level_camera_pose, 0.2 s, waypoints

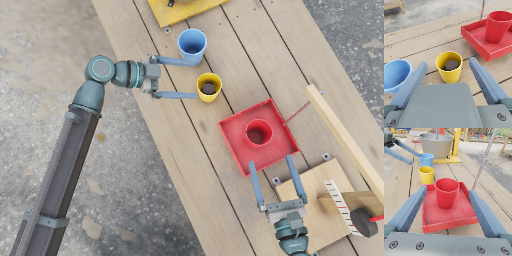R 188 767 89, -16 26 95, 99 -1 17, 80. L -7 809 320, 90 43 9, 9 1 -100, 80. Camera 939, 0 97 22, 100 0 0
R547692272484526595599499517080 L498702330590543509509501400080

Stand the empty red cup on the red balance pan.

done
